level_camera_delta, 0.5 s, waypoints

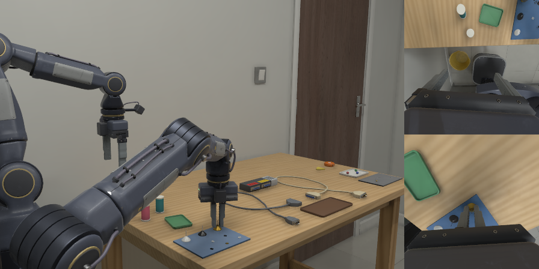R 46 465 1141, 0 100 0, 99 0 17, 11. L -259 274 1158, 0 100 0, 55 0 -84, 110. Camera 1291, 0 17 99, 100 0 0

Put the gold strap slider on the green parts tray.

R499496500500500500495 L500500500500500500500
